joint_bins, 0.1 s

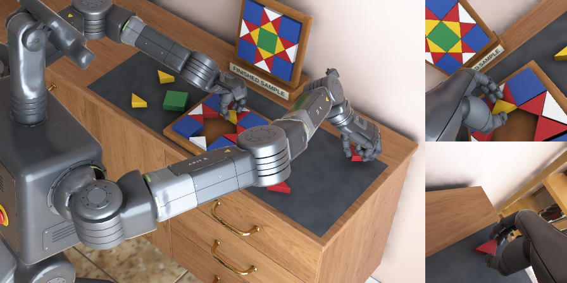R joints 102 16 -113 43 70 -68 85, 741 -260 32, 0 0 -100, 67 -74 0, 24, tips 15 27 124, 24 67 126, 6 64 125, -10 40 60, -21 40 54. L joints 99 20 -98 92 51 -79 90, 592 40 43, 0 0 -100, -98 -19 0, 23, tips 15 -27 124, 23 -65 125, 6 -65 125, -10 -42 59, -22 -41 54. Torso joints 171. Camera -265 -959 1292, 43 54 -72, 78 -63 0

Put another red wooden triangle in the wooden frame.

134 130 124 134 134 127 126 23 128 128 128 128 128 128 128 128 128 128 128 128 128 128 128 128 128 128 128 128 128 128 73 128 128 128 128 128 128 128 127 128 128 128 128 128 128 128 128
